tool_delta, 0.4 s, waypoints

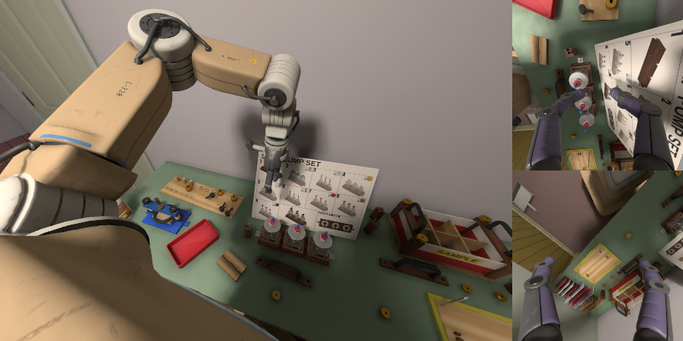R 407 267 -71, 0 100 0, -38 0 92, 126, tips 0 -74 146, 0 74 147. L 52 394 373, 0 100 0, 38 0 93, 37, tips 0 27 146, 0 -26 147. Base. Head 38 42. Camera 622, 0 67 74, 100 0 0

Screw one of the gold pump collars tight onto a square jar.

R500500500500500499500t500500500i500500500 L600525497500501431501t500500500i500500500 B500500500
